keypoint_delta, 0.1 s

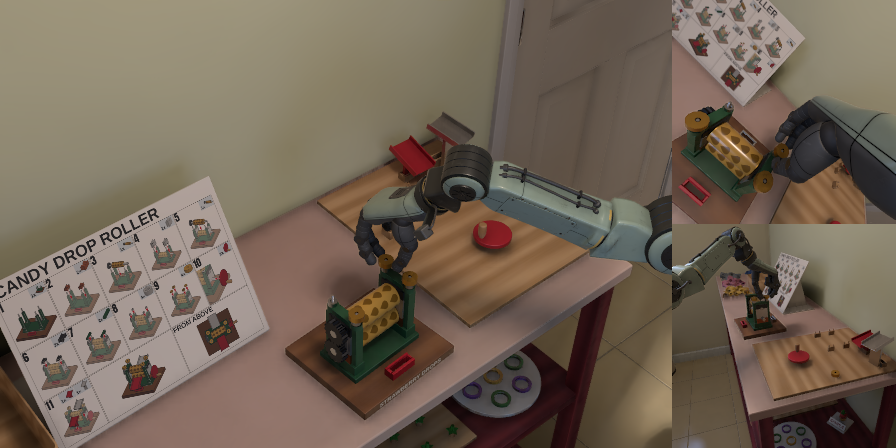R 86 1185 1275, 0 100 1, -81 0 59, 25, tips 19 35 148, 32 79 150, 8 78 149, -13 52 68. Base. Camera 1358, 0 66 75, 100 0 0

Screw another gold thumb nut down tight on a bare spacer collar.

R501501502509501508489501488t500500500i500500500m500500500r500499500 B500500500
